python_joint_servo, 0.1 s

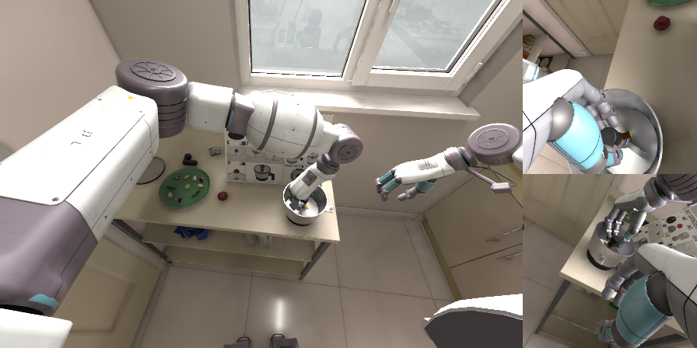R joints 43 94 -54 113 123 -50 -74, 444 -459 986, 1 0 -100, 27 96 0, 33, tips 22 31 153, 34 84 154, 9 85 154. L joints 98 0 -109 93 97 -90 -148, 492 -186 927, 13 -22 -97, 48 -84 26, 27, tips 21 -33 153, 34 -80 154, 9 -81 154. Torso joints 548. Base. Camera 132 -5 1521, 63 -5 -78, -7 -100 0
right.servo_j([0.753, 1.643, -0.940, 1.973, 2.143, -0.875, -1.283])
right.gripper.move(0.033)
right.move_thumb(0.022, 0.031, 0.153)
right.move_index(0.034, 0.084, 0.154)
right.move_middle(0.009, 0.085, 0.154)
left.servo_j([1.708, -0.007, -1.902, 1.617, 1.700, -1.568, -2.578])
left.gripper.move(0.027)
left.move_thumb(0.021, -0.033, 0.153)
left.move_index(0.034, -0.080, 0.154)
left.move_middle(0.009, -0.081, 0.154)
torso.move(0.548)
base.move(0.000, 0.000, 0.000)

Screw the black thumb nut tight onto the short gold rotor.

right.servo_j([0.752, 1.641, -0.941, 1.971, 2.141, -0.876, -1.282])
left.servo_j([1.669, 0.024, -1.858, 1.579, 1.786, -1.501, -2.194])
left.gripper.move(0.033)
left.move_thumb(0.021, -0.030, 0.153)
left.move_index(0.034, -0.084, 0.154)
left.move_middle(0.009, -0.084, 0.154)
